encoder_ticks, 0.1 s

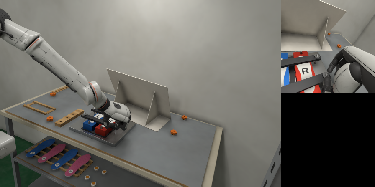R joints 58 20 112 57 27 -70, 487 -454 82, 22 15 -96, 72 -69 5, 4, tips 25 48 155, 25 84 157, 9 62 96, -14 59 85, -31 57 77. Torso joints 501. Base. Camera -339 -911 683, 85 36 -39, 43 -90 11
2707,2270,3318,2692,2359,1248,4,25,48,155,25,84,157,9,62,96,-14,59,85,-31,57,77,501,0,0,2048

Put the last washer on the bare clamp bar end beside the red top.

2707,2270,3318,2692,2359,1248,5,25,47,155,25,85,157,9,62,96,-15,59,85,-30,57,77,501,0,0,2048
